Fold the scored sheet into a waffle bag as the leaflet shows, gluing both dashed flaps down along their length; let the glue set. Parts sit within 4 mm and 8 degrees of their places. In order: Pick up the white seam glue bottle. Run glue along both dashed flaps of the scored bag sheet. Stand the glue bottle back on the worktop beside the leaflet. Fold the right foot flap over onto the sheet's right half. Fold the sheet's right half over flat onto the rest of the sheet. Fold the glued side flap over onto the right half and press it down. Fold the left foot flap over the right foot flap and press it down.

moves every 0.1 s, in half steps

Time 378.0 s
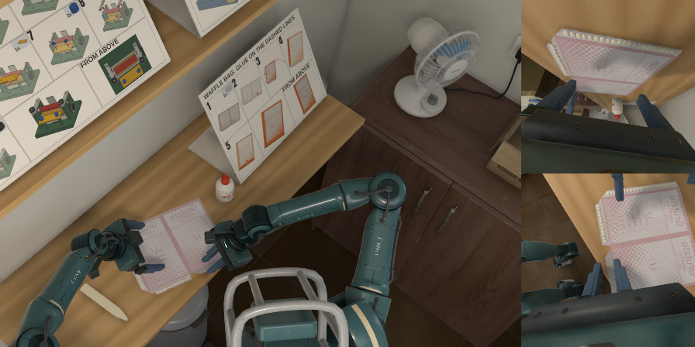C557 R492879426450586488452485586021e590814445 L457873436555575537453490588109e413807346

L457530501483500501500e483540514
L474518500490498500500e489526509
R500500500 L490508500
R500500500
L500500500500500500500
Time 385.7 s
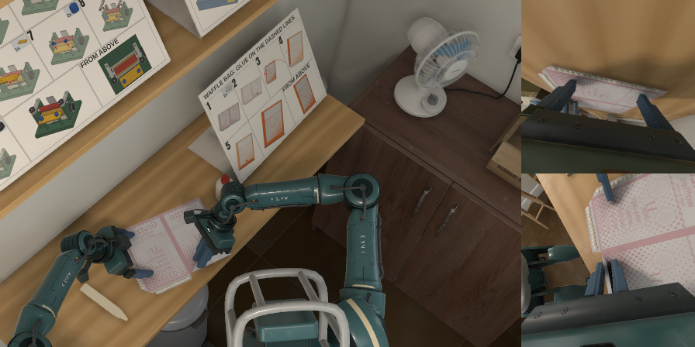C557 R485884431463585463452517586014e579825451 L450886436556578529453501588109e407821349

R484504505532500518500
R486504501535500518500e508464488
R487504500532500518500e504462486
R492510499522500511500
R497514503511502504500
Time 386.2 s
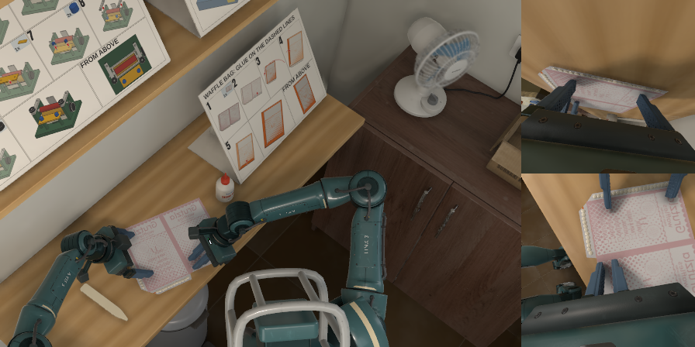C557 R483885431451586486452487587014e581818448 L450886436555578529453501588109e407821349

R508516507505502496500
R518516513505502491500
R529518520506502485500
R538520526506502482500
R540520524506502482500
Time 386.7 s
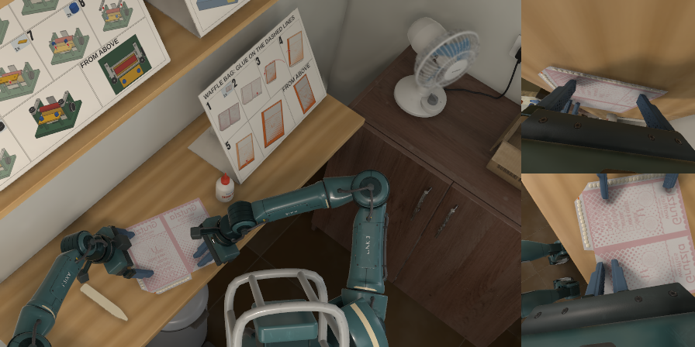C557 R487885433456589491453486587014e582815447 L450886436556578529453501588109e407821349

R540520524508502481500
R539520523508502481500 L497522500
R539520523508502481500
R540520524508502481500
R543520525508502481500
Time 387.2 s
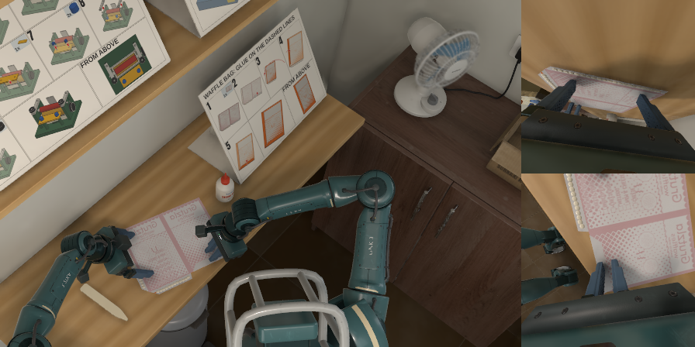C557 R494885437465594497453485587014e584813446 L450886436556578529453501588109e407821349

R543520525508502481500
R539516523508500481500e502486493
R531506519506500485500e501486492
R523494515
R524484517501500494500
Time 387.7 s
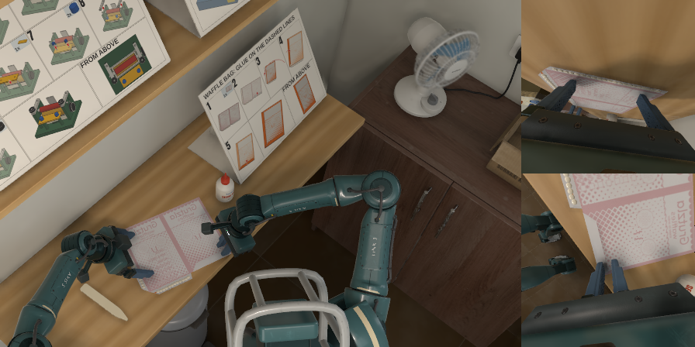C557 R501884441474597501453486587014e587810444 L450886436556578529453501588109e407821349

R525480521
R525486521
R521492519
R510498512
hold
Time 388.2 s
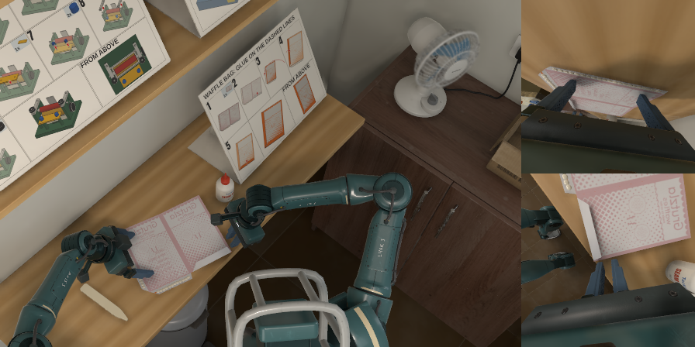C557 R506881445475597501452487587014e593811443 L450886436555578529453501588109e407821349

hold
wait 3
R497502503
hold
hold
hold
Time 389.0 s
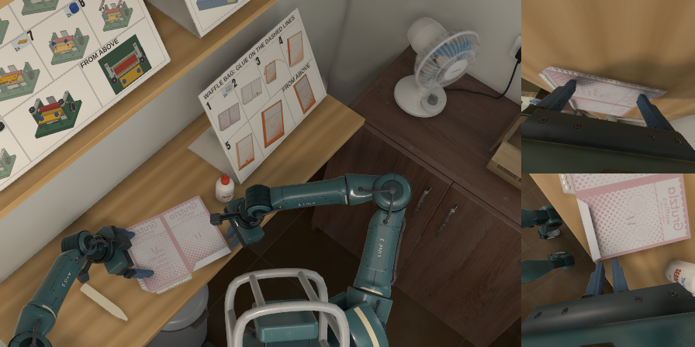C557 R506881445475597501452487587014e593811443 L450886436556578529453501588109e407821349

R503508503497500490486
R505514506495500478500
R505522506494500474500
R504526505494500474500
R500522503496500483500
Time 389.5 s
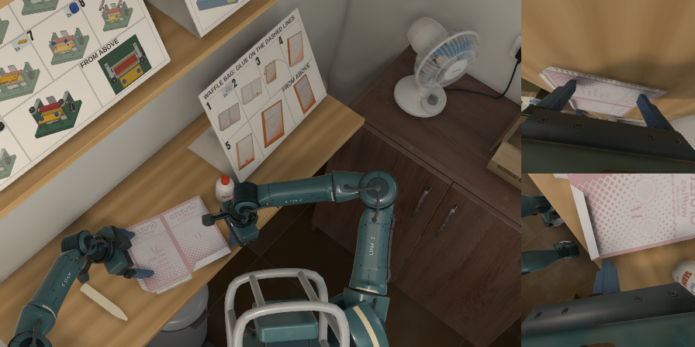C557 R507884446490599498451497587000e584810445 L450886436556578529453501588109e407821349

R496514501
R494510499
R492506496
R489506496
R489504496
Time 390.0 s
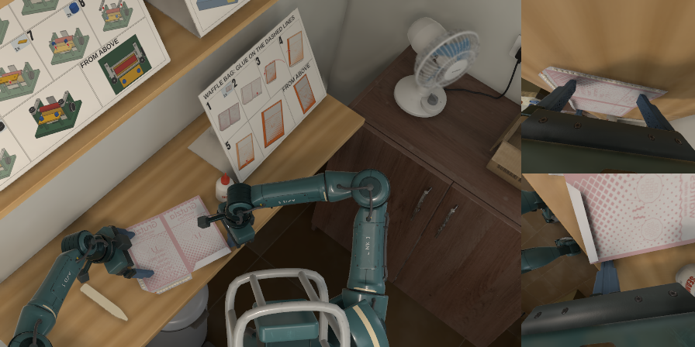C557 R507886446495600497451500587000e581811445 L450886436555578529453501588109e407821349

R490502498497500512500e517500499
R493496498494500525500
R494490499495498535500
R493484501495496542500
R492478499494496546500
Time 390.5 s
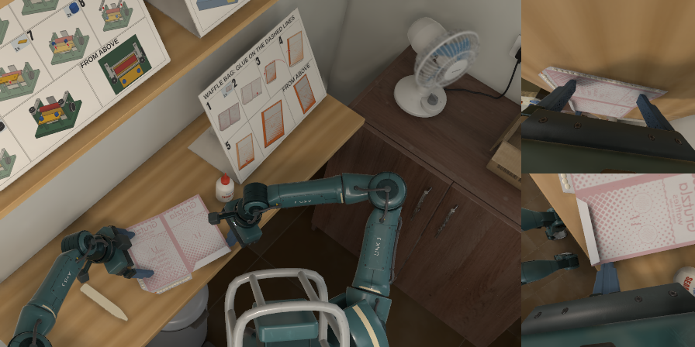C557 R505885445476597494451493587000e593815445 L450886436556578529453501588109e407821349

R489474499494496546500
R482476494496496534500
R476480489497496518500
R463476483494496512500
R455472482493498508540
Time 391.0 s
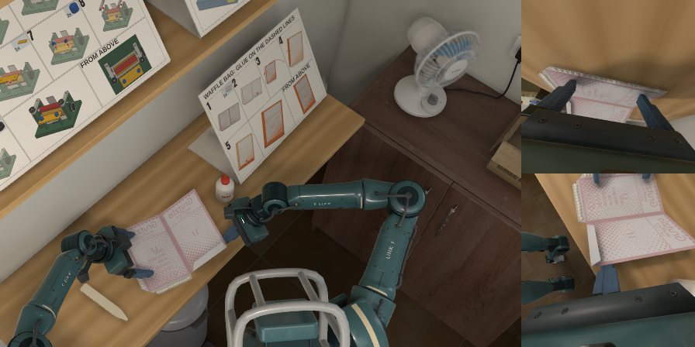C557 R499877443447584488452481586000e603821444 L450886436556578529453501588109e407821349

R449470487490500500540e453480509
R443474492486500496540e436478510
R435484499487500493540
R431492504489500493540
R428508509489500493540
